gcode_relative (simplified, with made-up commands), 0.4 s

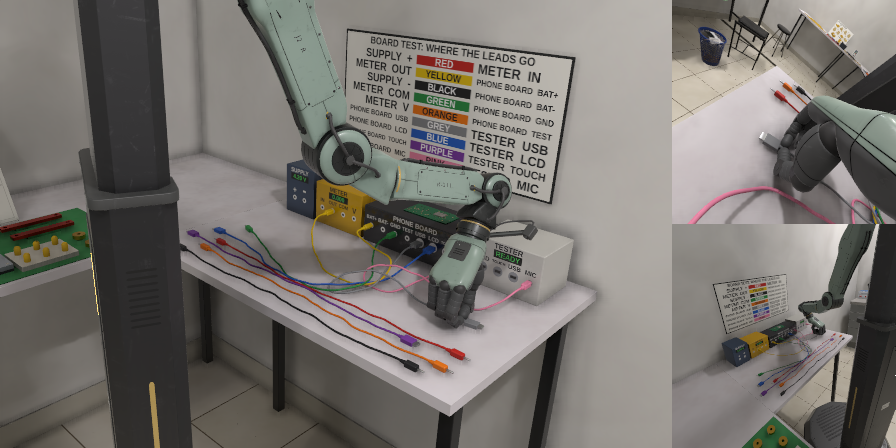R 456 -76 -2, 1 -2 -100, -86 -50 0, 0, tips 22 44 129, 25 64 131, 8 52 90, -13 48 80. Base. Camera -195 -1003 643, 36 85 -38, 93 -38 3

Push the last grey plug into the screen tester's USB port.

G91 G1 X0.3 Y-0.4 Z4.4 A0.0 B0.0 C0.2 S0.0
M100 (thumb) 0.9 1.0 -1.8
M100 (index) 1.2 -3.2 -2.2
M100 (middle) 0.1 0.0 -5.1
M100 (ring) 0.0 0.0 -3.9
